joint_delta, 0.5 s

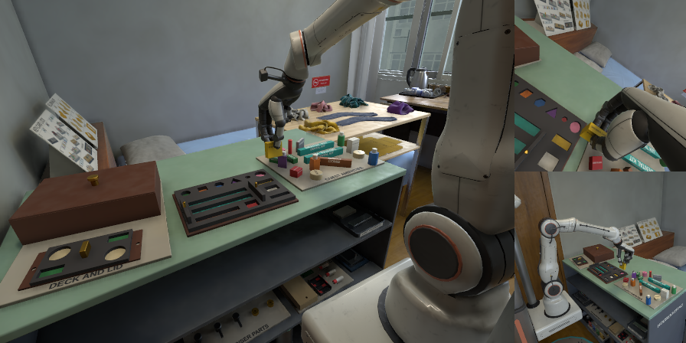R joints 6 3 109 -2 43 -23, 621 -13 133, -9 4 -100, 100 2 -9, 15, tips 22 48 176, 33 85 178, 9 85 178, -14 61 80, -31 59 72. Torso joints 413. Base. Camera -72 372 419, 81 -38 -44, -44 -90 -5

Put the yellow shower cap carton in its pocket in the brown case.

R430486583453434645486t501511497i499495498m500495498r500500500l501500500 B500500500
